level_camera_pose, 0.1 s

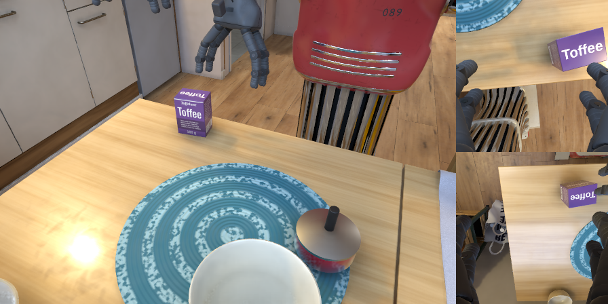R -199 150 690, 0 100 0, 90 0 -43, 126, tips 18 -74 147, 18 74 147, -18 74 147, -18 -74 147. L 2 282 632, -15 96 -23, -84 0 54, 119, tips 18 68 147, 18 -68 147, -18 -68 147, -18 67 147. Camera 430, -1 62 79, 100 1 0
R450537423500600500590500457126t500500500i500500500m500500500r500500500 L501571408485596477416500554119t500500500i500500500m500500500r500500500

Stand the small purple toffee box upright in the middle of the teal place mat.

R450537422 L499570408478595477425499566113t500501500i500501500m500501500r500499500
